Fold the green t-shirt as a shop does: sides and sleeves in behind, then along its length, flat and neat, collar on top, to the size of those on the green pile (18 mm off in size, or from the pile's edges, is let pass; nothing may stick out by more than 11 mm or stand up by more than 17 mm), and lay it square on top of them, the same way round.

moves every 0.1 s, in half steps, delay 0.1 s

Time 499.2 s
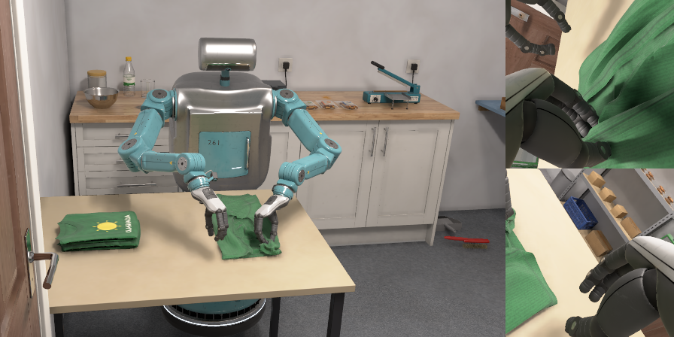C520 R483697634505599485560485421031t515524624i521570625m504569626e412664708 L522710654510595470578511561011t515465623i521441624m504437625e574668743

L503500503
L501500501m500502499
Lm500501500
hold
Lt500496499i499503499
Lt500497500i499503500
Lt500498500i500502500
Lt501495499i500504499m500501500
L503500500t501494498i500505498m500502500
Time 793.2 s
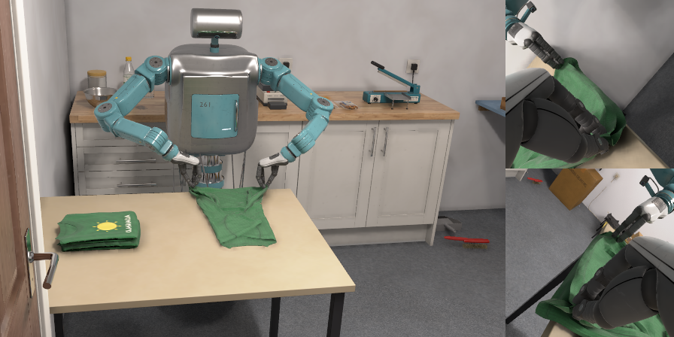C520 R455705753515599500596486523000t514540625i521549625m503547626e372655789 L521706760487599496599514502000t515463625i520450625m504453625e578649824

R499484501495502507500 L490482504497496494500
R499490501
hold
hold
hold
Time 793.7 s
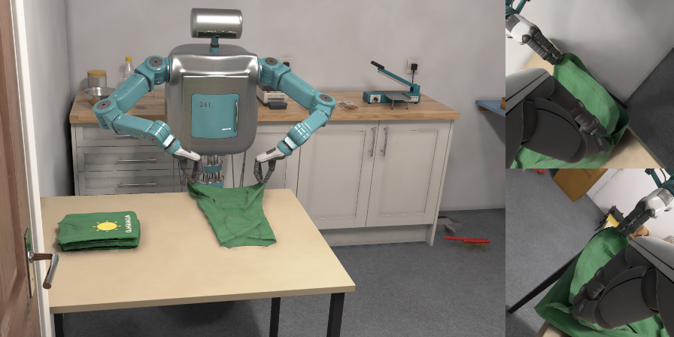C520 R455702753511599498597490523000t514540625i521549625m503547626e371654789 L520703761490599495599510505000t515463625i520450625m504453625e579647824

hold
R501494501497502500500 L499492501497498497500
R501488504494504503500 L497486503496494496500
R501482507491504502500 L494480505493492495500
R502480509491504502500 L493480507493490495500t503475490
R502478509491506502500 L490478507492490494500
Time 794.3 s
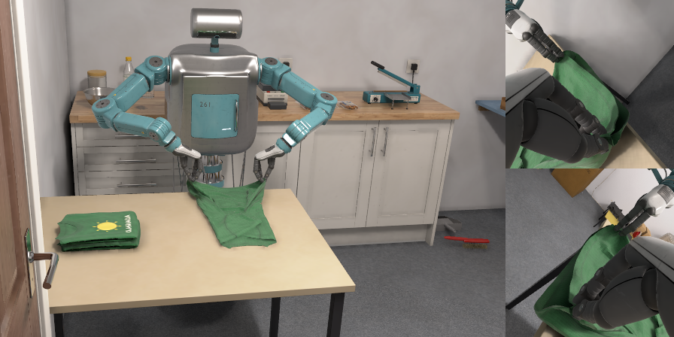C520 R455699754510599493597492521000t514540625i521549625m503547626e369652789 L519700762493599491599508508000t515463625i520450625m504453625e582644826

R505478509490506504500 L487476507492490494500
R508478512490504504500 L483476508492490494500
R511478512491504502500 L480478508492490494500
R514480512491504502500 L479480506493490493500
R515484510493504504500 L479482506496492493500
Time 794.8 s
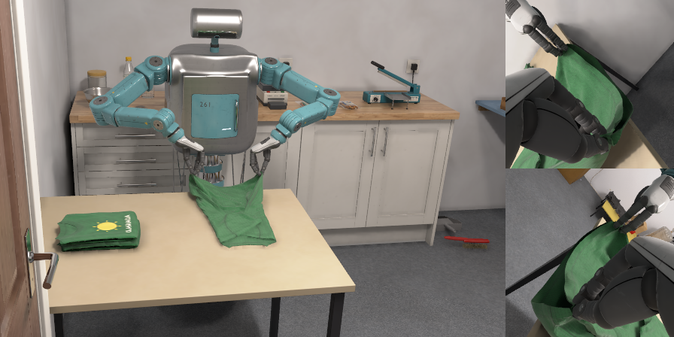C520 R457694756506599484599496517000t514540625i521549625m503547626e368650789 L515694763500599483598503517000t515463625i520450625m504453625e584641828

R515486510494504505500 L480486505496494496500
R514488509496502504500 L483490502497494497500
L490494501
hold
hold
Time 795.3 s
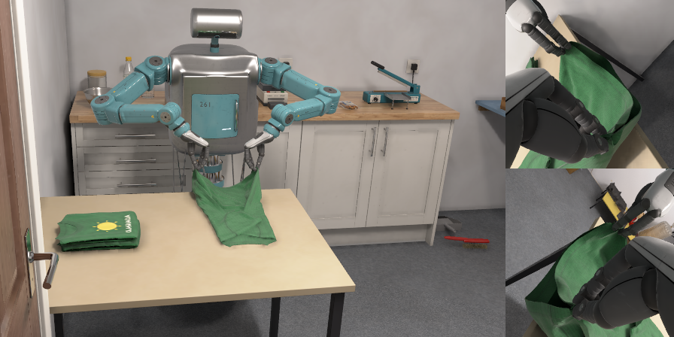C520 R460691758503598480599500515000t514541625i521549625m503547626e369649788 L511692764504598481598500522000t515463625i520450625m504453625e583639826

L500500500
hold
R500500500
hold
L499500501499500499500
L494504503500500497500
R500502500 L489510502502500496500
L483514502500500494500
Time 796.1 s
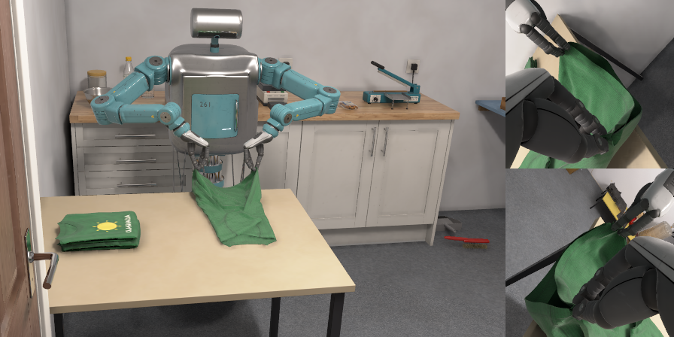C520 R460691758503598481599500515000t514541625i521549625m503547626e369649788 L510692764505598481598499522000t515463625i520450625m504453625e583639826

R501504501 L480514505502500493500e488496484
R501502501500500497500 L477514505502500493500
R501502501 L476516503502500493500
R500502500 L473518503503500492500
R501504499 L470518503505500490500
